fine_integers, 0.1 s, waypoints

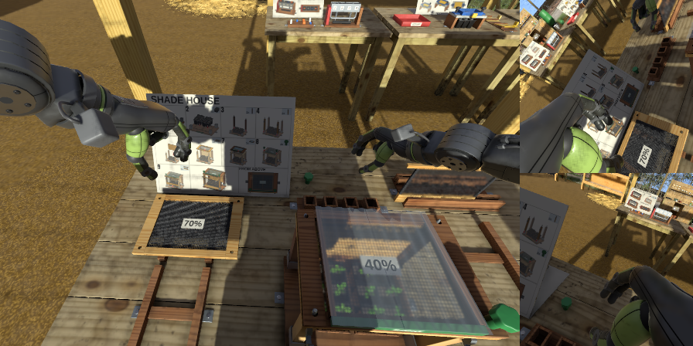R 541 -235 185, 12 39 -91, 99 2 14, 42, tips 15 19 124, 23 76 125, 6 76 126, -10 40 66, -21 39 60. L 384 176 318, 2 3 -100, -81 58 1, 44, tips 16 -17 124, 24 -76 125, 6 -76 125, -10 -40 66, -21 -39 60. Base. Head 2 48. Camera 101 3 610, 67 3 -74, 4 -100 0
54054,-23467,18526,-20026,-21093,-5517,4233,1520,1852,12409,2325,7604,12510,592,7564,12559,-981,4023,6581,-2127,3899,5958,38392,17582,31773,-14219,27666,338,4400,1562,-1684,12390,2352,-7569,12508,591,-7598,12488,-1018,-4047,6556,-2128,-3854,5957,0,0,0,414,8331

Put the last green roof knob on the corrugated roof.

56427,-20225,14783,-18711,-23496,-3510,4333,1533,1712,12413,2323,7665,12504,591,7605,12568,-992,3994,6598,-2100,3902,5978,38357,17555,31756,-14126,27703,324,4478,1547,-1695,12390,2355,-7577,12491,593,-7609,12489,-1026,-4032,6520,-2090,-3861,5964,0,-1,0,301,8293
